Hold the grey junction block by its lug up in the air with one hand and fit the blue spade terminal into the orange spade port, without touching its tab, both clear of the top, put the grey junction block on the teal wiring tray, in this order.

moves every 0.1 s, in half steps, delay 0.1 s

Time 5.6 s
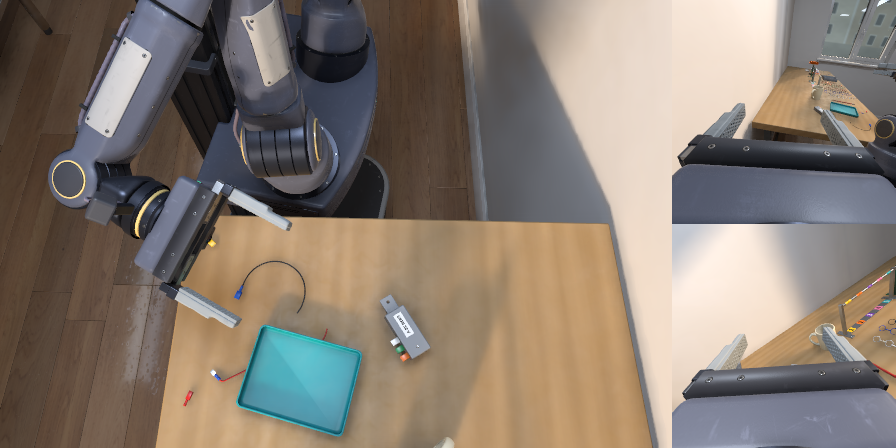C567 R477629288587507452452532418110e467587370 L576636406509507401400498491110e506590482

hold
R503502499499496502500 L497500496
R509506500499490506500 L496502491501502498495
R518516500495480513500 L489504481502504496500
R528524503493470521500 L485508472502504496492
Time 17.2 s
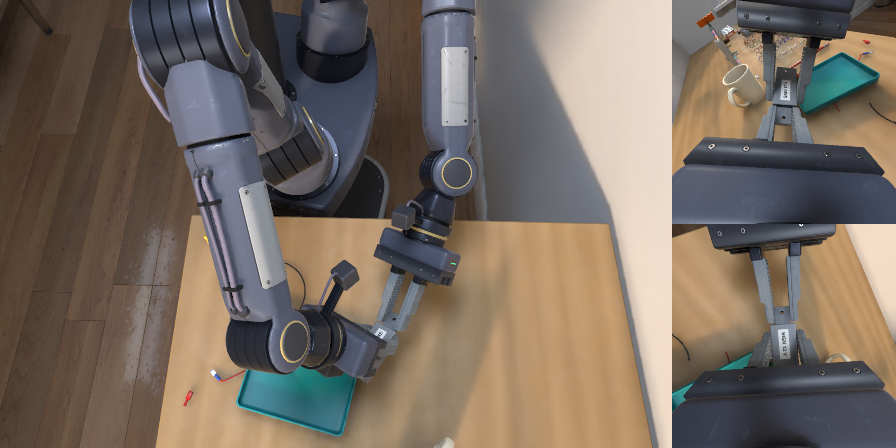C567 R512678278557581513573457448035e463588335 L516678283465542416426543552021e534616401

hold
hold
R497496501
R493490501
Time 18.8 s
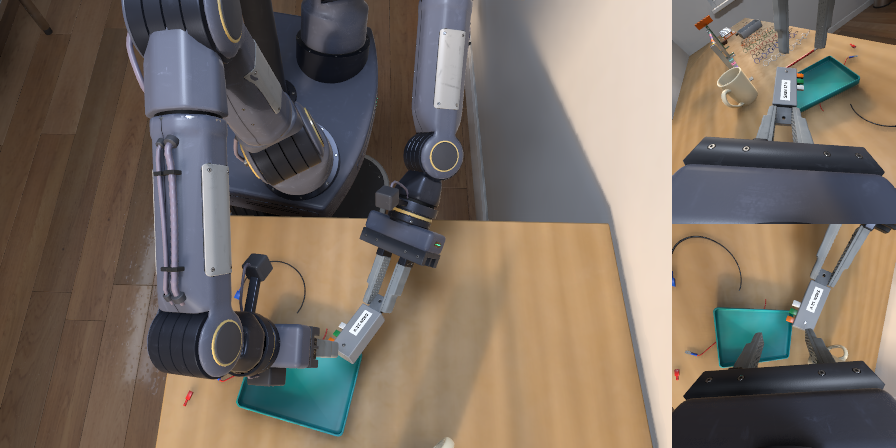C567 R486671273540591509592460494060e461587341 L511677289465542416426543552021e536612406

R444508491478470511478
R444510491478470511500
R444512491480470512484
R444512491480470512500
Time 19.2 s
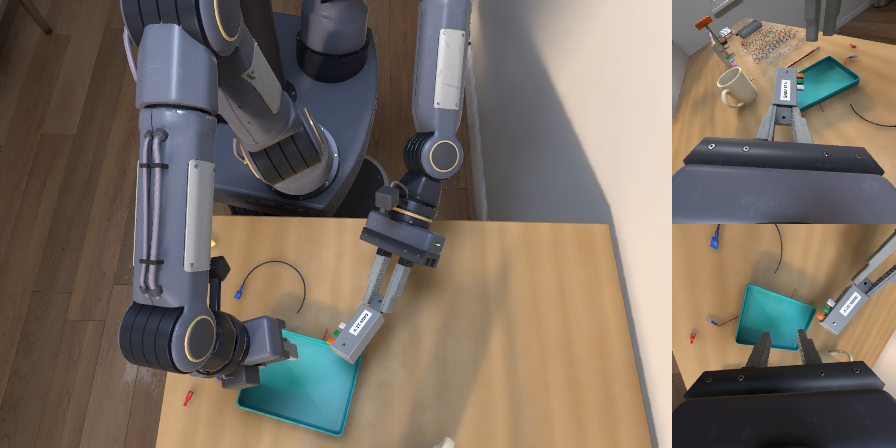C567 R474673271532595502593469520031e461587342 L511677289465542416426544552021e536612406

R445514490478470511500
R444518491478470511500
R444520491480470512500
R445522490480470512500
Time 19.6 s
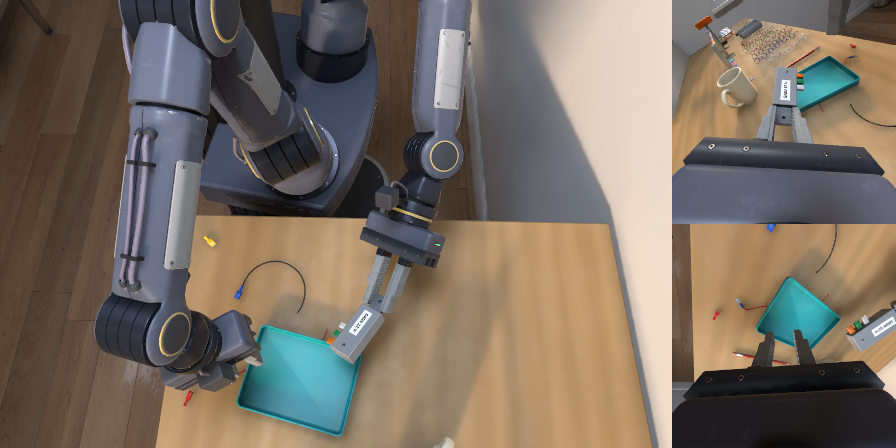C567 R463677269524597494588481544027e460587343 L511677289465542416426544552021e536612406

R447526489481470511500
R450530492481472511500
R456534493482476509500
R466538496486482506500
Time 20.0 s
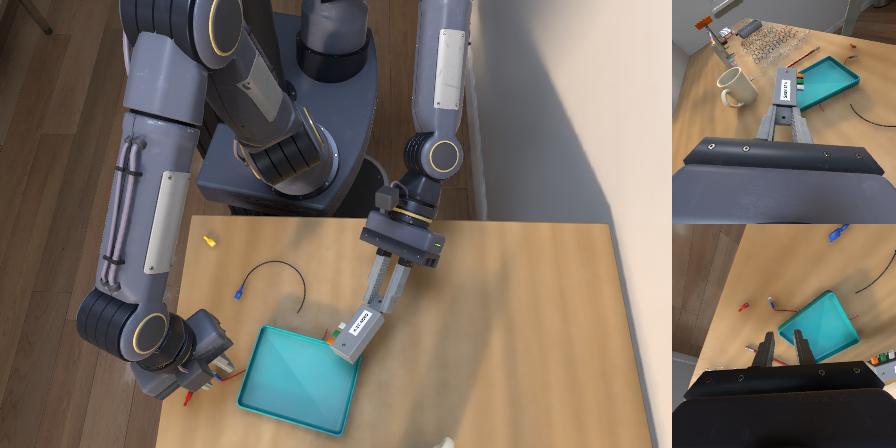C567 R452683266519597485577494564027e461587341 L511677289465542416426544552021e536612406

R479538498491488504500
R489532499
R495520502
R497508501
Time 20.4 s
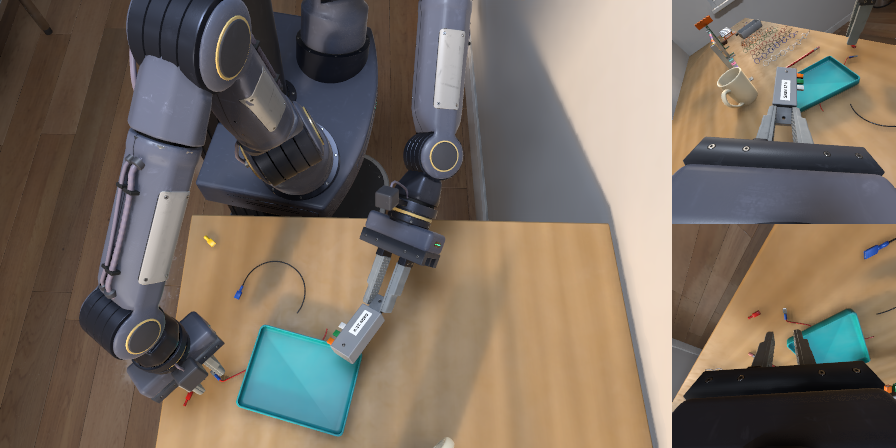C567 R448691265518597482572500569027e463588335 L511677289465542416426544552021e536612406

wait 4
R501498503
hold
hold
hold
R501504503500498500500
R504510502500498500497
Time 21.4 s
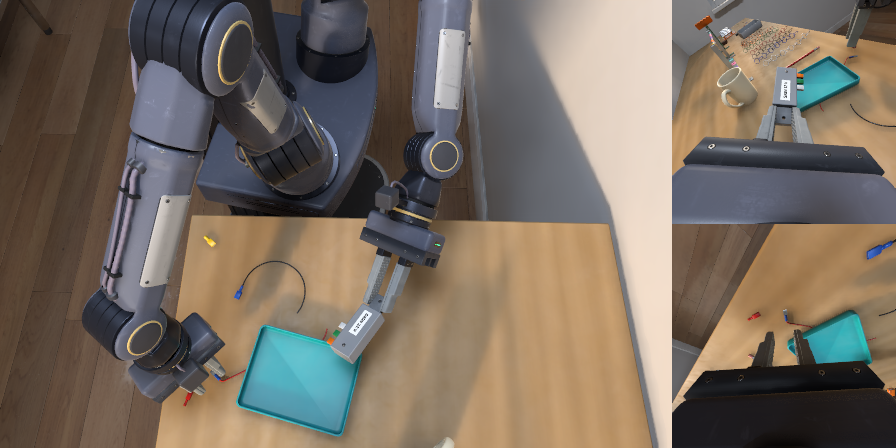C567 R448691265518597482572500569027e464588334 L511677289465542416426544552021e536612406

R505518503500496500500
R504524505
R504528505500496500493
R504528502
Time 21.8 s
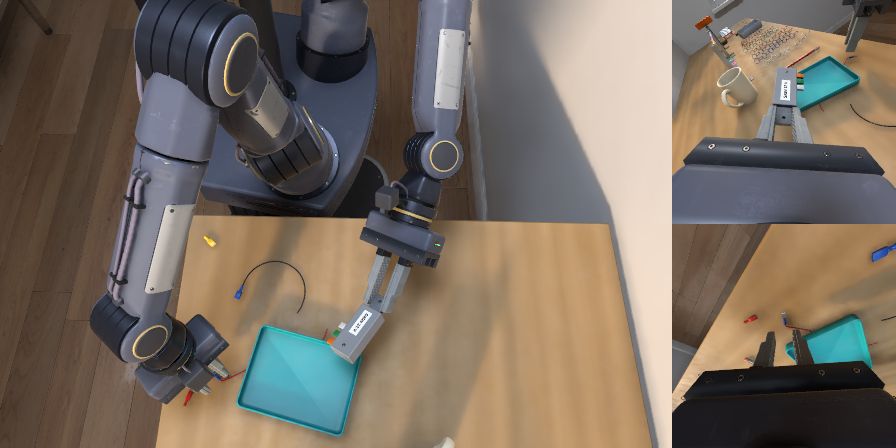C567 R449695266518597482571500571024e465589331 L511677289465542416426544552021e536612406

R504524502
R502516501
R501510503
R499506502
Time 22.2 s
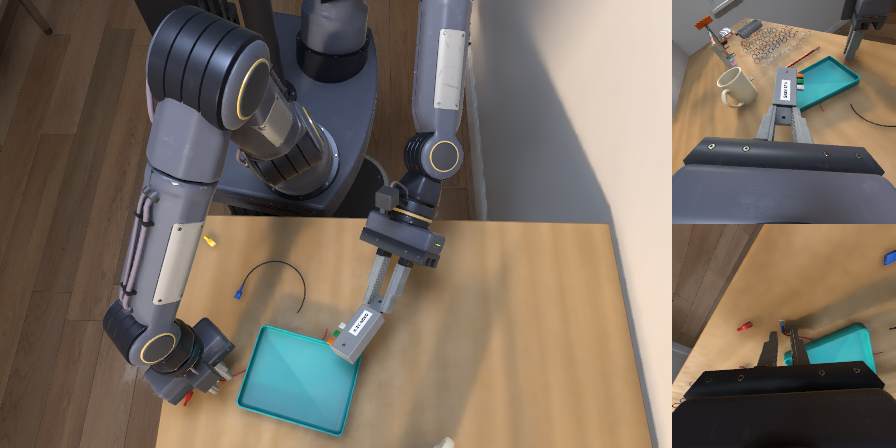C567 R450700266519597483570500572017e468591326 L511677289465542416426544552021e536612406

hold
hold
R499498502498498499483
hold
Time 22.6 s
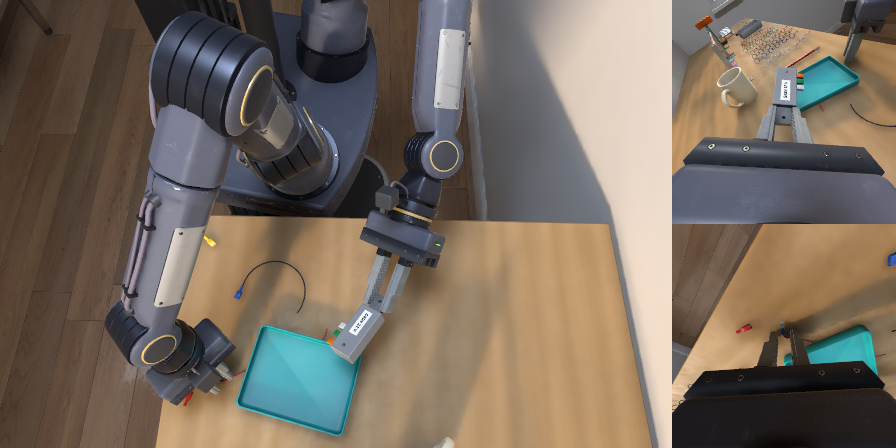C567 R450701266519597483570500572017e469591325 L511677289465542416426544552021e536612406

R499498502500500500500
hold
hold
hold
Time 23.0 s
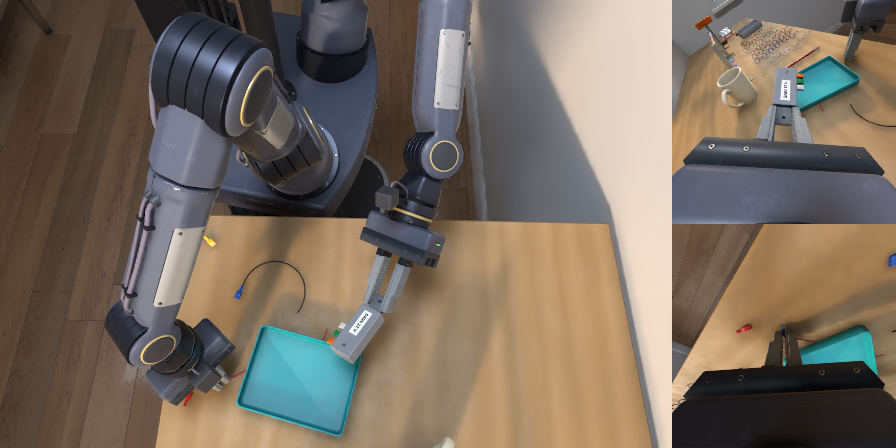C567 R450701265519597482569500572004e469591325 L511677289465542416426544552021e536612406

hold
hold
R501494503
R503488504
R505478503
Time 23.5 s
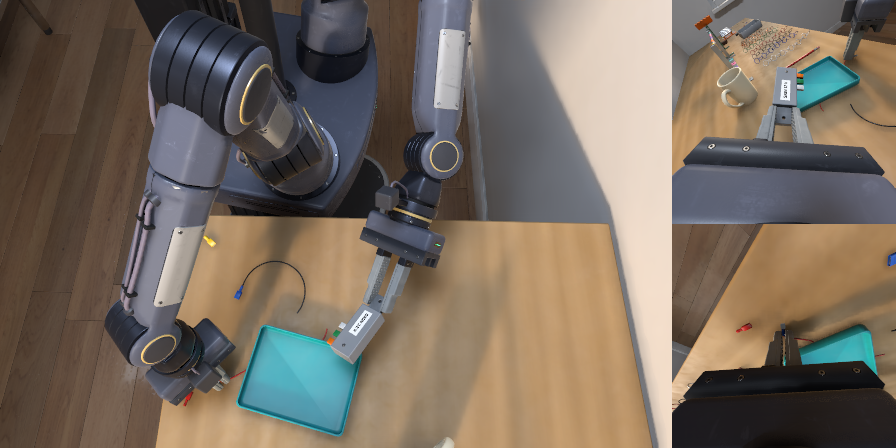C567 R450701266519597482569500572004e469591325 L511677289465542416426543552021e536612406

R507470504
R509462505
R511458505
R511460505
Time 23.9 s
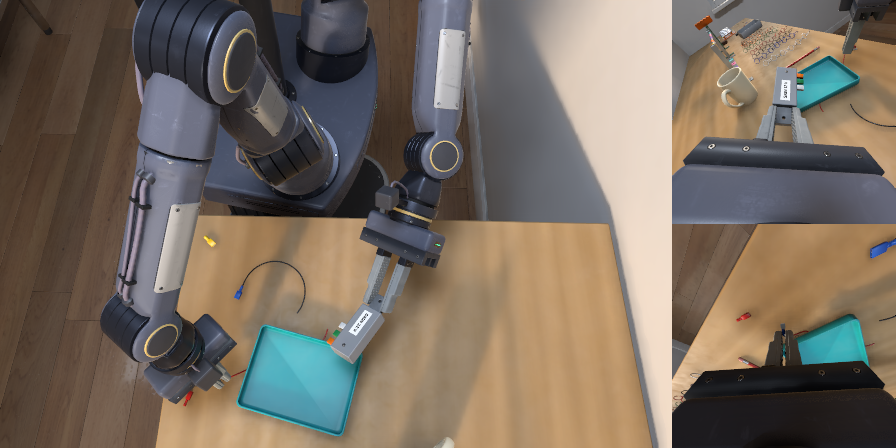C567 R452694266519597482569500572004e465589332 L511677289465542416426543552021e536612406

R509464505e489494530
R507474504e497496519
R504482502
hold
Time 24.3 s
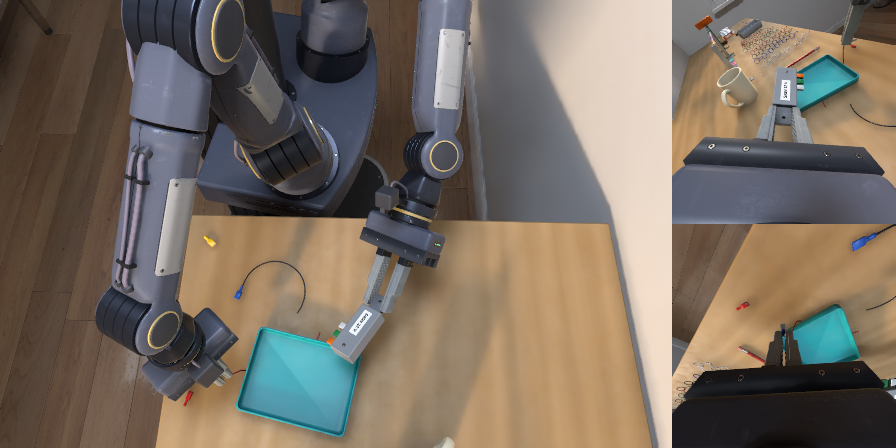C567 R454688266518597482569500572004e462588339 L511677289465542416426544552021e536612406

hold
hold
hold
R494498504500496500500
R487498503500490500500
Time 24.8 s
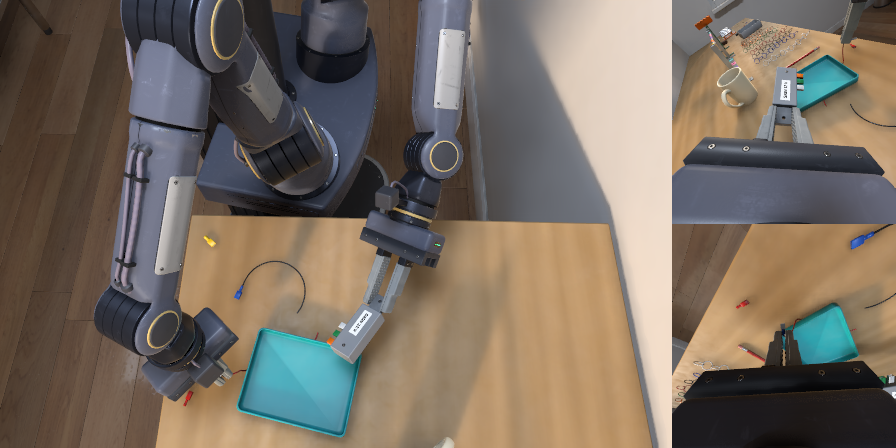C567 R454687266519597483569500572004e461588340 L511677289465542416426544552021e536612406

R478498500500482500500
R469498500500474500500
R460498500500468500500
R454496497498466499500
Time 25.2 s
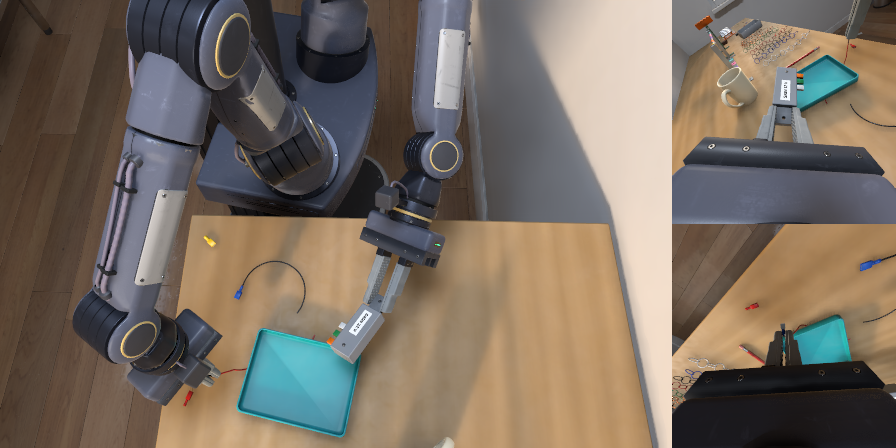C567 R449687266521597486558500582004e463588336 L511677289465542416426544552021e536612406

R453490496497464501500
R454486497499464502500
R458482499500468500500
R467484499500474500500
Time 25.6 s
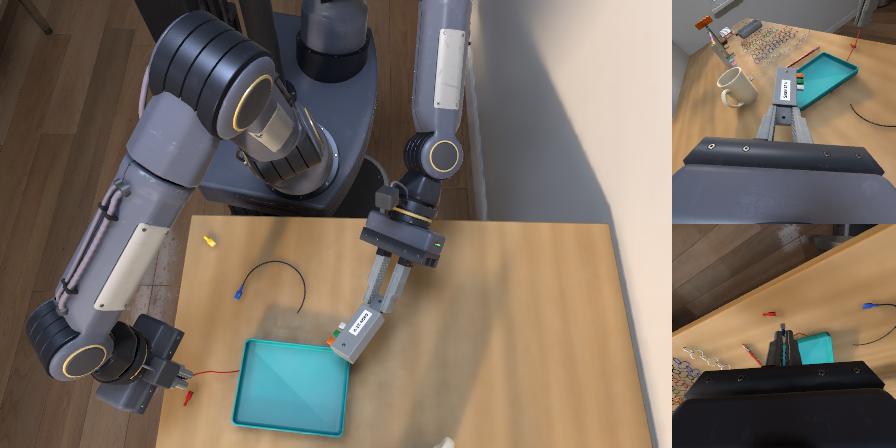C567 R439685265524597491535500594004e469591325 L511677289465542416426544552021e536612406

R476486499500480500500
R484490501500486500500
R490494502
hold
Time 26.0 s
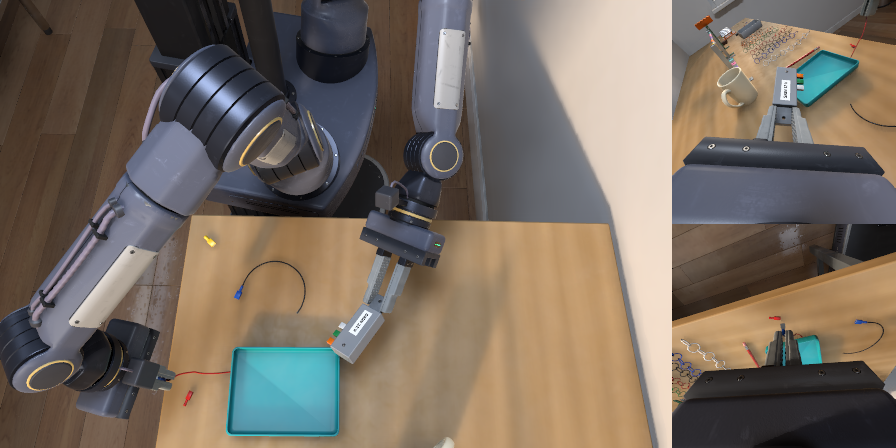C567 R435683265525597495523500597004e471594318 L511677289465542416426544552021e536612406

hold
hold
R502496510
R502494519500498500500
R501492532500496500500
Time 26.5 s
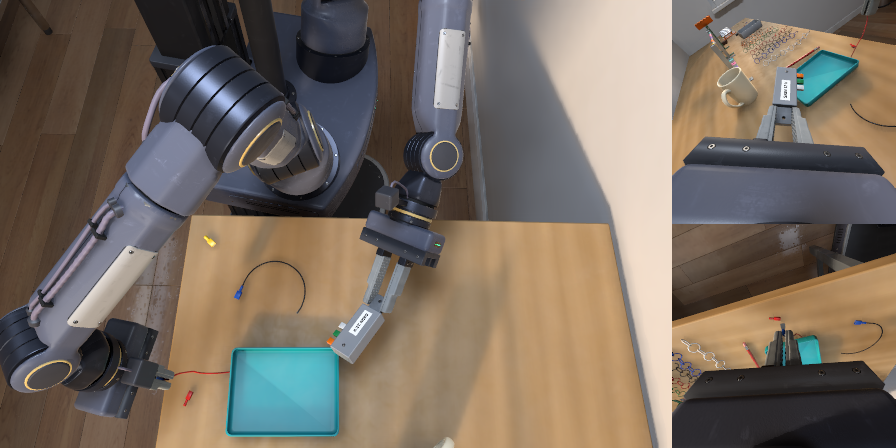C567 R435683265525597494523500597004e471594318 L511677289465542416426543552021e536612406

R504488545500496500500
R509484556500494500500
R512482565500494500500
R518482566500492500500
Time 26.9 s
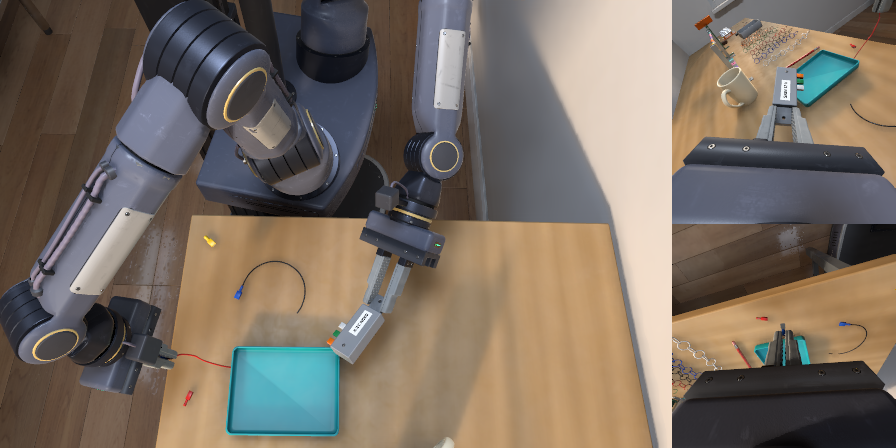C567 R436681273525597495520500598004e466589330 L511677289465542416427543552021e536612406

R525482560500492500500
R533484558500490500500
R540484554500490500500
R545482548501488498500
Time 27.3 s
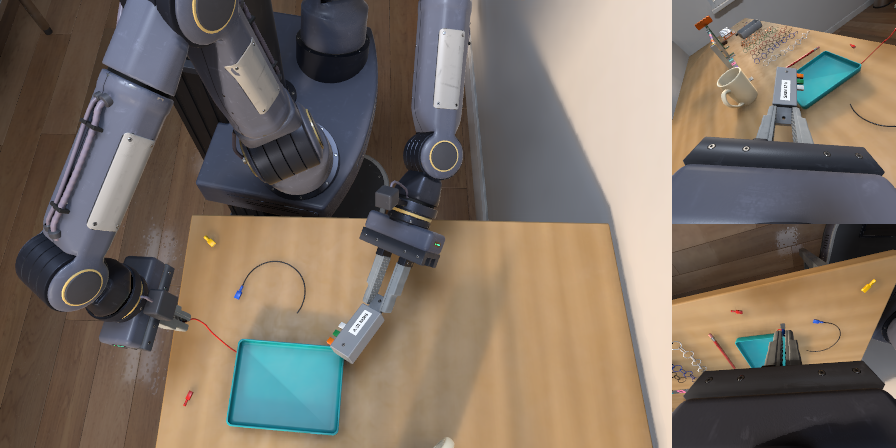C567 R441678286525597496514501599004e459587351 L511677289465542416427544552021e536612406

R550480544501486498500
R556480536503484499500
R557480529500484500500e499506542
R552482525500484500500
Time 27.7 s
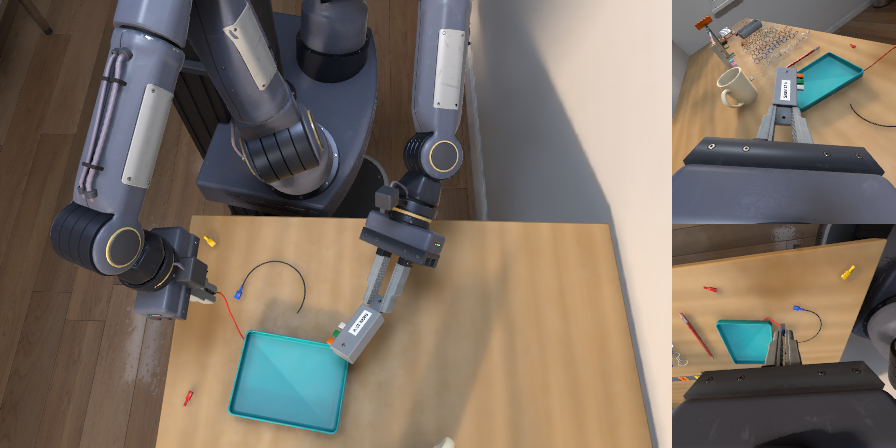C567 R451674294525597499504500600004e456588365 L511677289465542416427544552021e536612406

R545484521501486498500
R535488516501490498500
R522492509501494498500
R511494505
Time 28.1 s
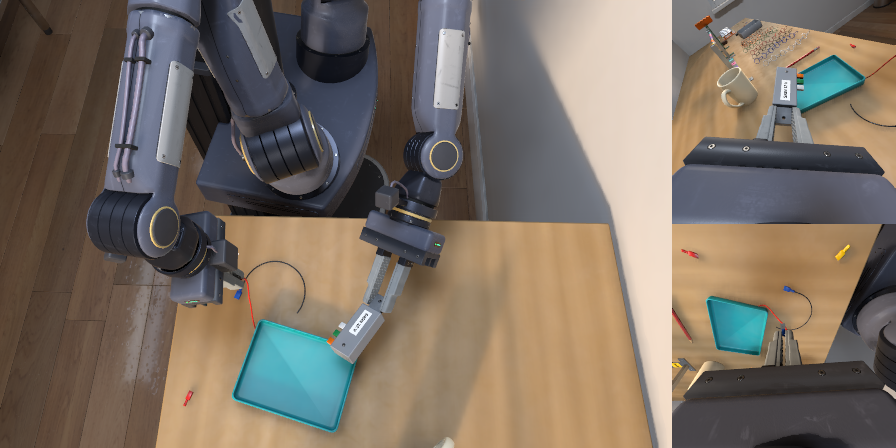C567 R461671298525597502494500600004e456589371 L511677289465542416426544552021e536612406

hold
hold
hold
R503494504497496501500 L500496500498502499500
R508488506495492504500 L503494499
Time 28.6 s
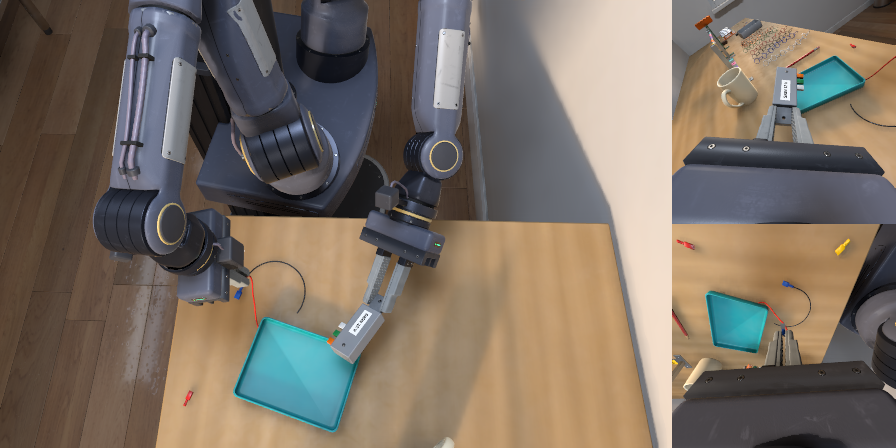C567 R462670299526597502493500600004e455589371 L511677289465542416426544552021e536612406

R514480512492486507500 L505492498497504496500
R520472515491480509500 L506490496497508492500
R526464516487474511500 L508488493496510491500
R530460516485470512500 L509486491494510490500
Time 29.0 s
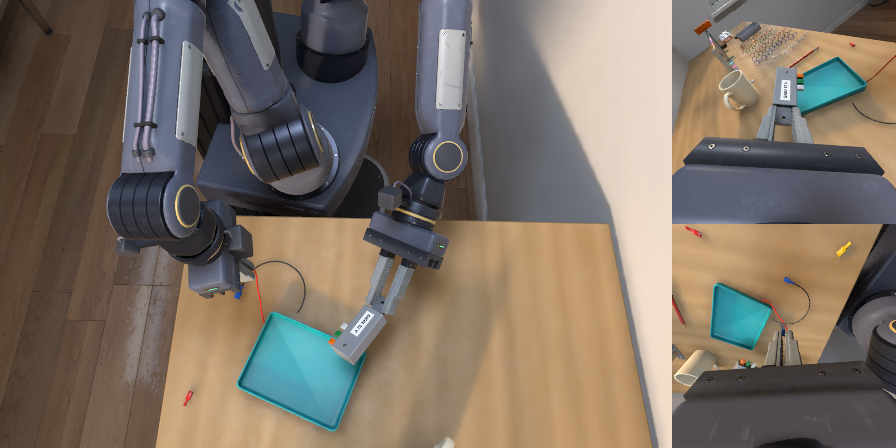C567 R465667300521598500484504599004e454590377 L512676288464542417430546554021e535612405

R534460517485468512500e492516538 L511486492495510488500
R532466516485470512500 L511486492495512488500
R530470511485468512500 L512486490495512488500
R529478508486468511500 L511488492495512488500
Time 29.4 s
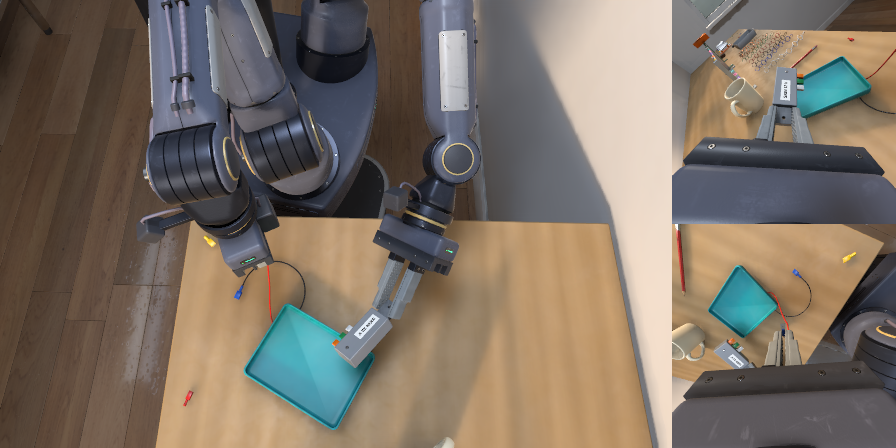C567 R472659303512599492462512592004e452594385 L514673286460542418438554557021e533612403

R529486504484468510500 L509486491495510488500
R529490501482468509500 L511486492495510488500
R527492500484468510500 L511486492494512490500
R527494500484468510500e484508505 L513486493494512490500
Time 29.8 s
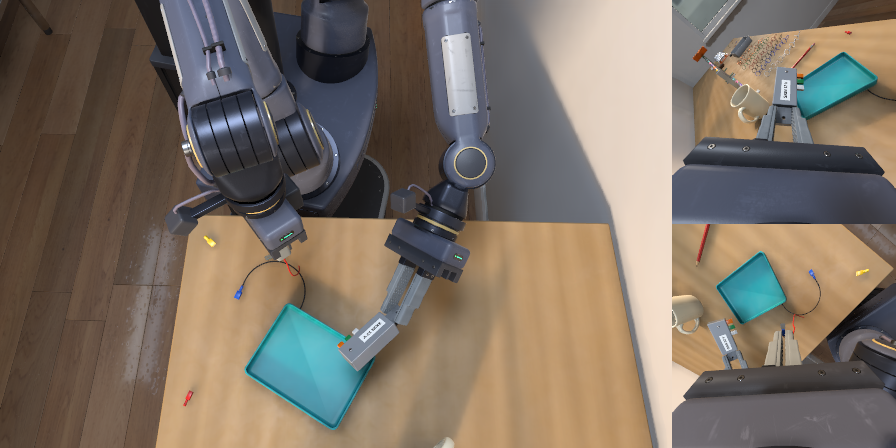C567 R478656304507598483440518578004e448596388 L516671284458543420448561560021e532613401

R528498499483466507500e484508505 L514488491495512488500
R529502497483466507500 L511486492495512488500
R528508494483466507500 L511486492495512488500
R525516490484468505500 L511486492495510488500
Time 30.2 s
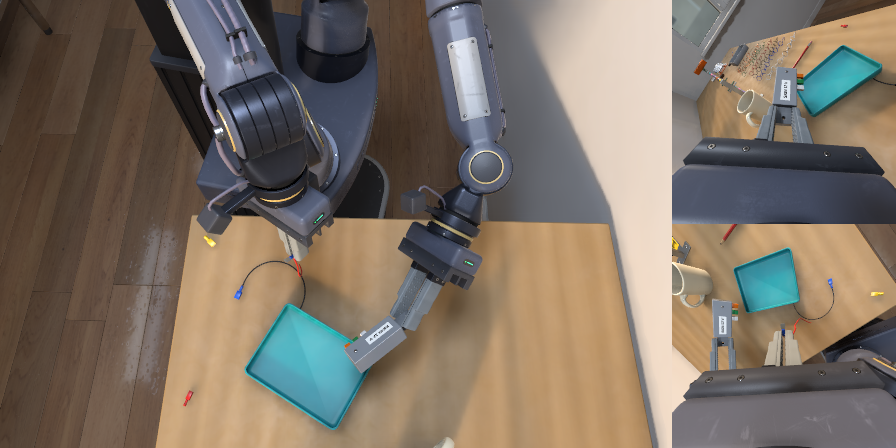C567 R484656303507596473422522559004e444598388 L519669282454543423459567562021e532615399

R524518488482468504500 L511488492497510489500
R524520488482468504500 L511486492496512491500
R526522489482466504500 L513486493494512490500
R526524489482466504500 L513488493495512488500
